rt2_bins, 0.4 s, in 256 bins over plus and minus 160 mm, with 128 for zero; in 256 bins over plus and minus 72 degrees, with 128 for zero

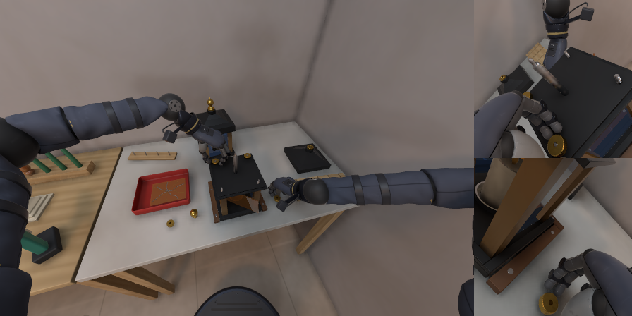R 479 -163 16, 4 -1 -100, 89 46 3, 34, tips 15 22 124, 24 71 125, 6 71 125, -10 40 66, -21 39 59. L 530 79 180, 0 0 -100, 1 100 0, 30, tips 15 -24 124, 24 -69 125, 6 -69 125, -10 -40 66, -21 -39 59. Base. Head 0 45. Camera 131 1 589, 71 0 -70, 0 -100 0

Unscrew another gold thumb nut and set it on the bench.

0 128 128 128 128 128 128 164 128 128 128 128 128 128 128 128 128 128 128 128 128 128 128 128 129 128 128 128 49 175 128 128 128 128 128 128 128 128 128 128 128 128 128 128 128 128 128 128 128 128
